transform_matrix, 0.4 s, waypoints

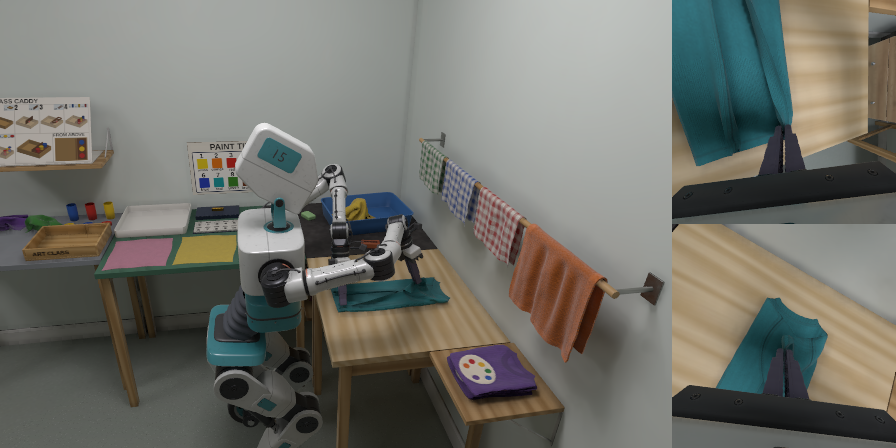R 589 11 65, 37 -3 -93, 29 -95 14, 4. L 291 -44 34, 1 -36 -93, 0 -93 36, 5. Base. Camera -9 -1401 1024, 17 88 -44, 98 -18 2
right matrix: 0.884 0.286 0.370 0.589 0.317 -0.948 -0.026 0.011 0.343 0.140 -0.929 0.065; gripper: 0.004
left matrix: 1.000 0.004 0.005 0.291 0.006 -0.934 -0.357 -0.044 0.004 0.357 -0.934 0.034; gripper: 0.005
base: 0.000 0.000 0.000

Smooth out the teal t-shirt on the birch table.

right matrix: 0.835 0.398 0.379 0.589 0.428 -0.904 0.007 0.027 0.346 0.156 -0.925 0.041; gripper: 0.006
left matrix: 1.000 0.005 0.001 0.290 0.005 -0.912 -0.409 -0.038 -0.001 0.409 -0.912 0.027; gripper: 0.004
